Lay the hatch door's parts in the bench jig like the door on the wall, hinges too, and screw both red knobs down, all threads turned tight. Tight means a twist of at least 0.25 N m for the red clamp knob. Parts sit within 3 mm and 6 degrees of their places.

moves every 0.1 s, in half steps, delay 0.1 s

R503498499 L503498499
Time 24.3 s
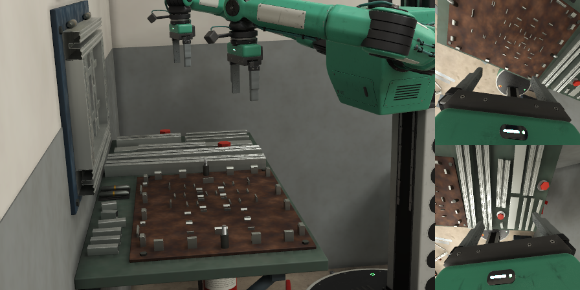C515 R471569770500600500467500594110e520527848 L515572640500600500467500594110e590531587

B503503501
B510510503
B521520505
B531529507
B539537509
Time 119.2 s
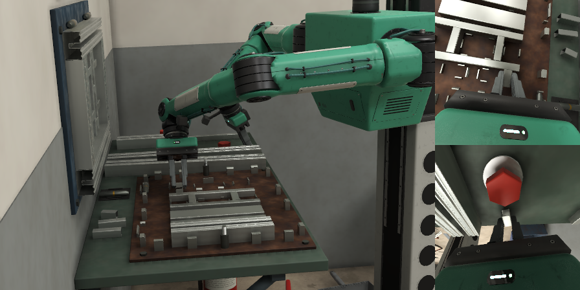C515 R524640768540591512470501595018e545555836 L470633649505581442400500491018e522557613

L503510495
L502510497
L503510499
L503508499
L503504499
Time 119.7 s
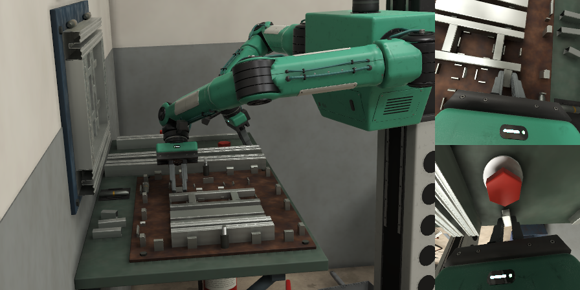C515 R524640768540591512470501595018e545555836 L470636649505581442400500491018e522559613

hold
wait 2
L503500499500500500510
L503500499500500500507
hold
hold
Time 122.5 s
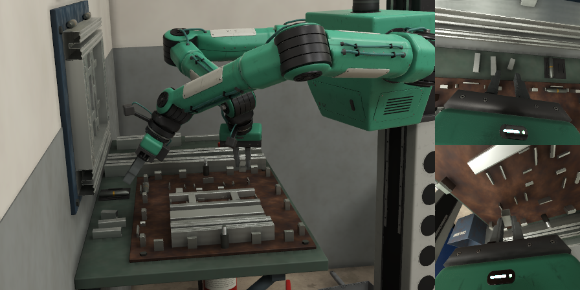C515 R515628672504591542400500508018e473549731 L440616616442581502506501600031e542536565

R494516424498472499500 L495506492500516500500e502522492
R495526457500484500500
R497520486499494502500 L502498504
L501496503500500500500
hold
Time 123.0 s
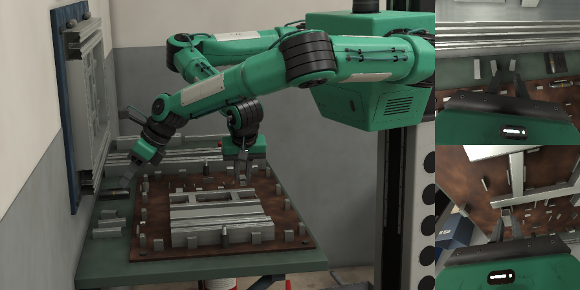C515 R513632657496591541400500491018e476552712 L439617614442581509516501599031e544540562

hold
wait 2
R501498503 L502500504
R500498504
L502500504
hold
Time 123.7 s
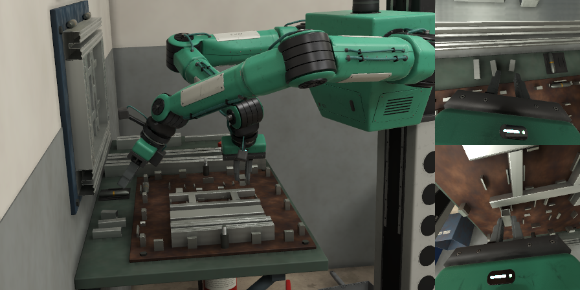C515 R513632658496591541400500491018e476552713 L439617614442581509516501599031e544540562

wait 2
R500502500
R500506500
R502510501
R502510501
R502510501
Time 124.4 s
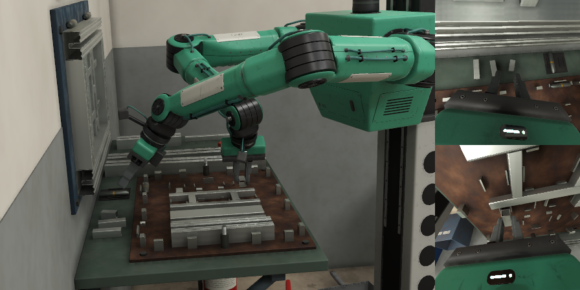C515 R513633657496591541400500491018e476552713 L439617614442581509516501599031e544540562

R503510499
R504510498
R502510497
R501510498
R502510501
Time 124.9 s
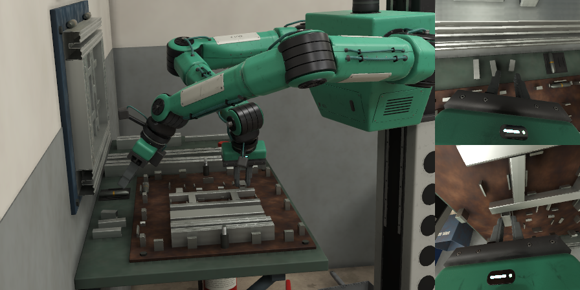C515 R513636657496591541400500491018e476555712 L439617614442581509516501599031e544540562

R501510503
R501508503
hold
hold
R502500501500500500510 L500500504
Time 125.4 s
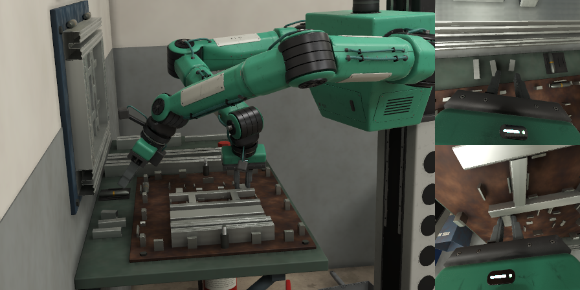C515 R513638657497591541400500491018e476556712 L439617614442581509516501599031e544540562

R502502501500500500507 L493502519
L486508531
L480530530
R502494501 L480554518
R502478492 L482556510
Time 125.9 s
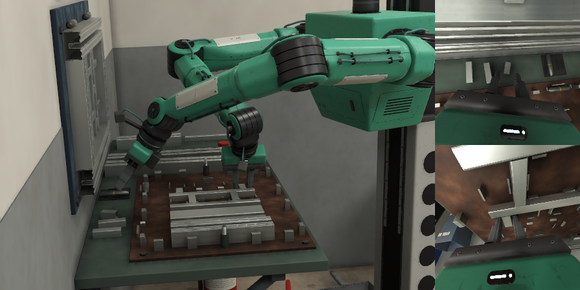C515 R513639657497591541400500491025e476556712 L435622619442581509516501599031e540542566

R502460489 L488540504
R499450521498508499500 L493516503
R494448560494518499500e481466577 Le497510505
R488456598491528499500e478470622 L502496504
R484464619490534501503e484474647 Le499504502
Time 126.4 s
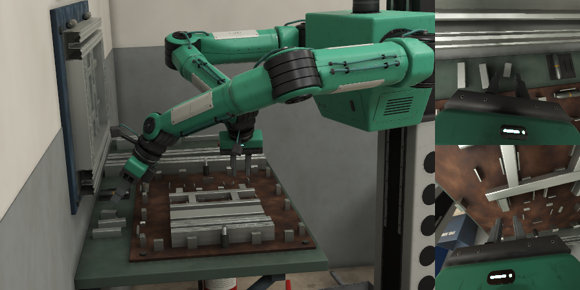C515 R512627666501592538400501502025e473549725 L433629620442581509516501599031e537549570

R483480630492538502500e495486660
R483490630492538502504e508490668 L500496500
R478500629492538502500e524498673
R469500626492538502500
R454498619491538504500
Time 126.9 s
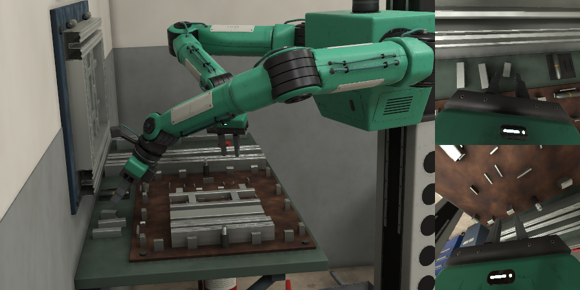C515 R507625696510595529405501532029e474546761 L432629620442581509516501599031e537549570

R444500616492538505500
R444500616494536506500
R451498620494534506503
R462498624493534508500
R472498628493534508500
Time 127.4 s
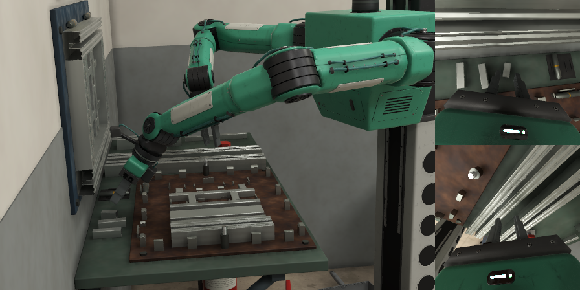C515 R492625730514598516423501564032e500549810 L432629620442581509516501599031e537549570

R485498629496534507500
R494498630496534507500
R506498630495534509500
R513498629495536509500e652524566
R518498630497538510500e652532550
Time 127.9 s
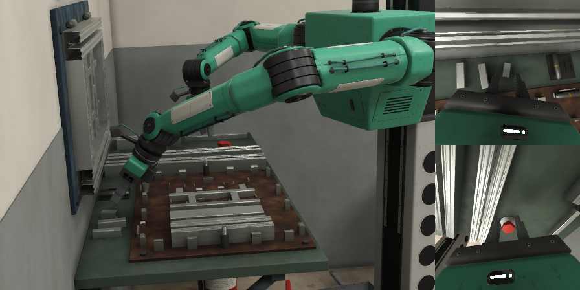C515 R490625760512599507443501582032e530552831 L432629620442581509516501599031e537549570

R514498628497538510500
R501498629497538510500
R493500629498538511500e597514509
R485498622499534509500e577518504
R484500607499530509500
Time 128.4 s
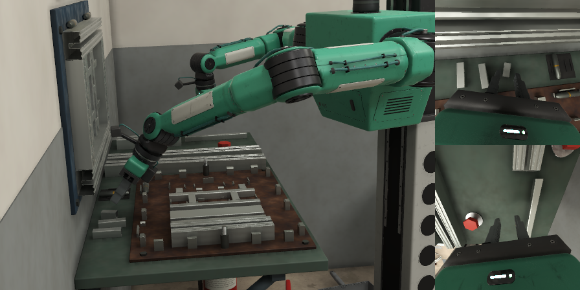C515 R490625794504600500474501597032e565558840 L432630620442581509516501599031e537549570

R487506579500522507500
R492510551501516505500
R495506523
hold
hold
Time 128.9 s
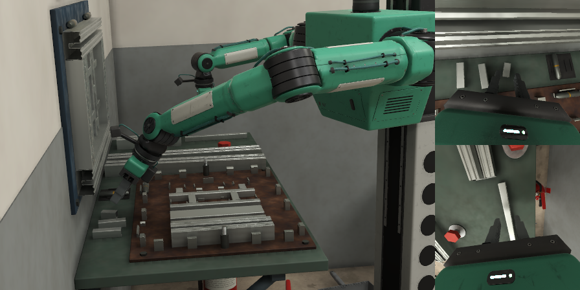C515 R487627809500600500489500599032e574560840 L432629620442581509516501599031e537549570

hold
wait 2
R502496497 L504496498
R503496495
hold
hold
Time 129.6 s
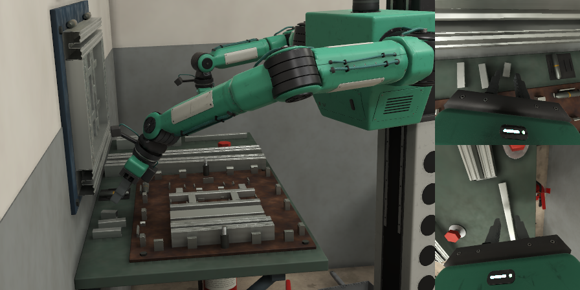C515 R487627809500600500489500599032e574560840 L433629620442581509516501599031e537549570

hold
R507516500 L488518500
R513534501e498504499 L473538502
R517548503e503506499 L469546505
R515550502500500500500e500502500 L475534503
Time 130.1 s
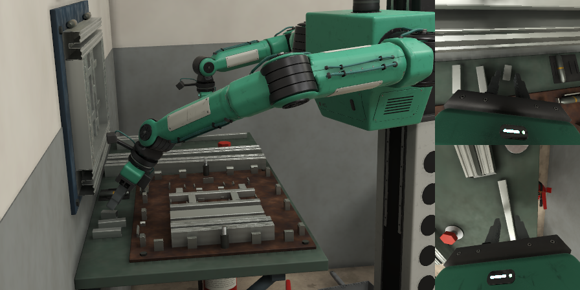C515 R489633809500600500489500599032e575561840 L428636620442581509516501599031e535554574

R513544501e491500499 L487518502
R507532500e488500500 L498506499
R503518499
hold
hold
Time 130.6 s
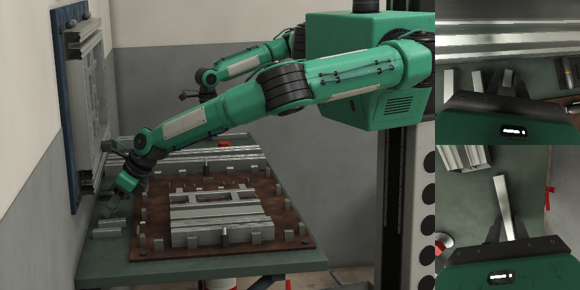C515 R490641809500600500489500599032e574561840 L426638620442581509516501599031e534557576

L503496499500500500479
hold
hold
hold
R503496499500500500477
hold
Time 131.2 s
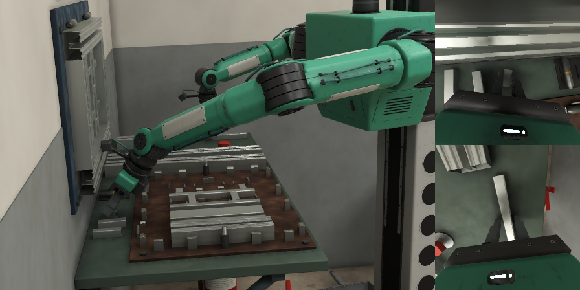C515 R490641809500600500489500599032e574561840 L426638620442581509516501599018e534557576

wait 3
L503498499
hold
hold
L511486497
L522472499500498500500
R503498499 L536464506500482500500
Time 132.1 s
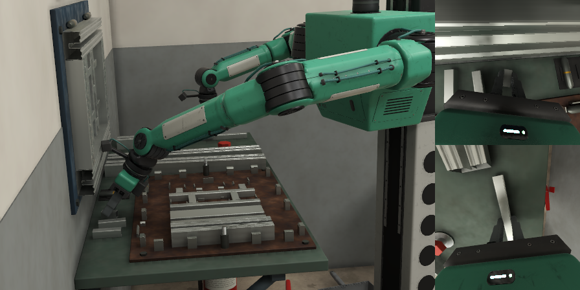C515 R490641809501600500489500599018e574561840 L427637620442581509516501599018e535554574

L551464517500464500500
L563466527500448500500
L572468532500440500500
L575478534500436500500
L576488532500434500500e481484540
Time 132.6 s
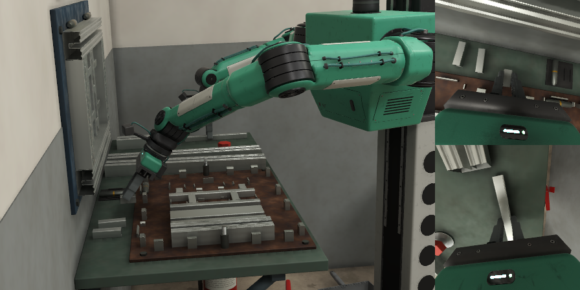C515 R490641809501600500489500599018e574561840 L440629625442581489483501599018e534546575

L577494535500434500500
L577496535500434500500
L579500536501434498500
L582502535501434498500
L583500536501434498500
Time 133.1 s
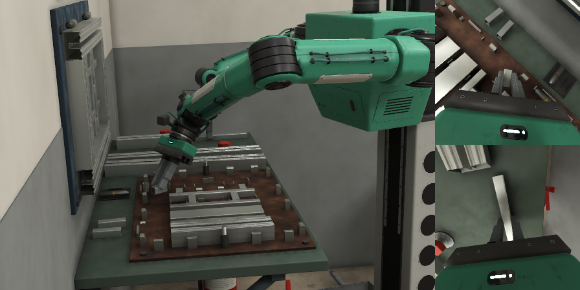C515 R490641809501600500489500599018e574561840 L461628636460581457427500569018e528546588

L582498538500434500500
L583500541498434499500
L583500541499436497500
Re496502500 L576502537501442498500e488508544
L568504531500448500500e490496543
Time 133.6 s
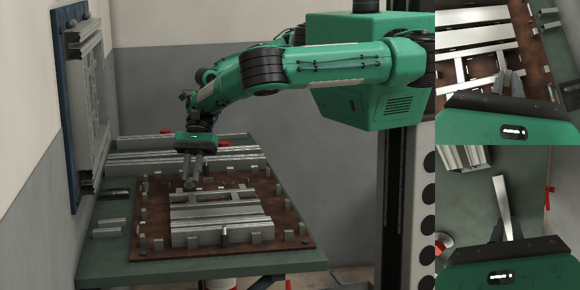C515 R490641809501600500489500599018e574561840 L482628646490581442402501518018e524551600

L553506525500460500500e492488537
L538510518501472498500e494490529
L519506507e497490517
L508502502500494500500
hold
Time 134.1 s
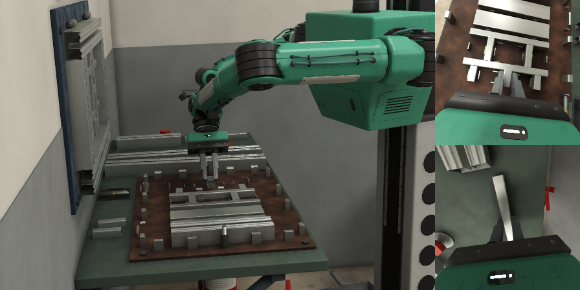C515 R490641809500600500489500599018e574561840 L491630651505581441400501492018e523548606

hold
L501500498
L501504498502502501500
L503508499
L503510499
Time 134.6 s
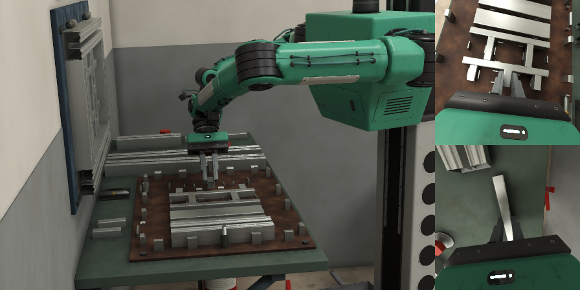C515 R490641809500600500489500599018e575561840 L491631651505581442400500491018e523549606

L503510499
L503510499
L502510497
L502510497
L503510495
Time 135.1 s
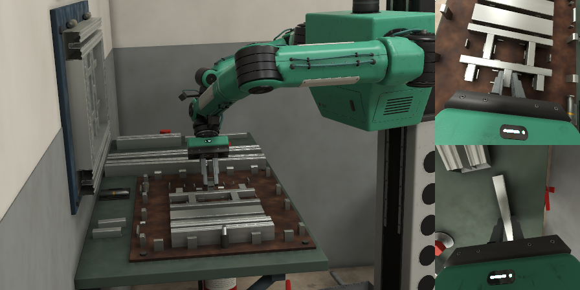C515 R490641809500600500489500599018e575561840 L491634651505581442400500492018e523550606

L504510498
L503510499
L503510499
hold
hold
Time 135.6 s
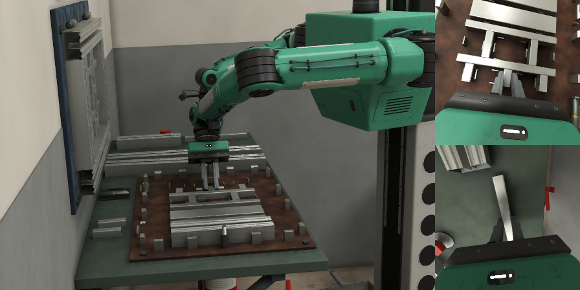C515 R490641809500600500489500599018e575561840 L491636651505581442400500492018e523552606

R503478499 L501500498502500501510
R501458494 L501500498502500501507
R500446465
R500442430 L503496502
R499438401e458498500 L502478513
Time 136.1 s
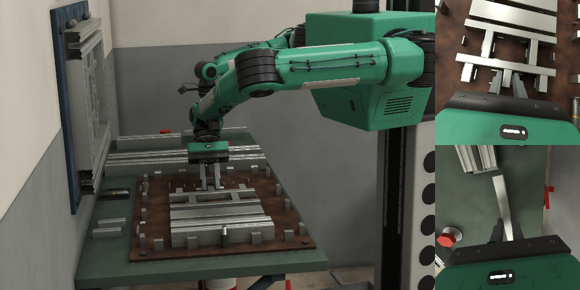C515 R490633805500600500489500599018e575561840 L491637651505581442400500492025e523552606

R496438383e436498499 L499460518500502500500
R490454373e412492496 L486450489500512500500
R487476366e388484488 L473448448500524500500
R478488363e366476478 L461440413502536501500
R471494361500502500500 L457438397503542499503
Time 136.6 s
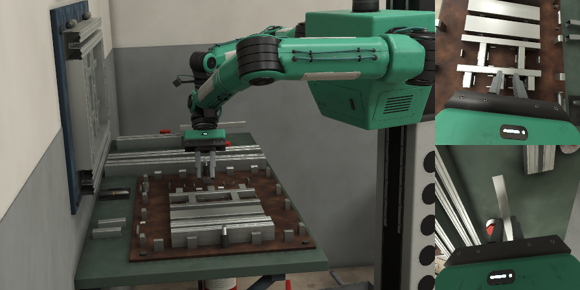C515 R488623774501600500489500599018e557559839 L487626646498581442400500503025e523545603

R475498363 L452446389503546499500
R480498362 L450456386501548498504
R490498361 L449474383500550500500
R499498362 L448488380500550500500
R511498362e373474400 L448496377501550498500
